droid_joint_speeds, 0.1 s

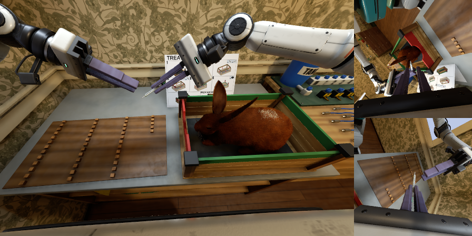R joints 100 37 -94 95 135 -47 71, 480 45 1105, 0 82 -58, 46 51 73, 7. L joints 76 56 -56 100 126 -74 14, 459 114 1130, 0 -82 -57, 49 50 -71, 24. Torso joints 376. Base. Head -3 50. Camera 147 -4 1341, 64 -3 -77, -5 -100 0

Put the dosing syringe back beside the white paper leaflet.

[0.00, 0.00, -0.01, 0.01, 0.00, 0.03, 0.06, 1.00, 0.00, 0.00, 0.00, 0.01, 0.00, 0.00, 0.00, 0.81, 0.001, 0.000, 0.000, 0.00, 0.00, 0.00]
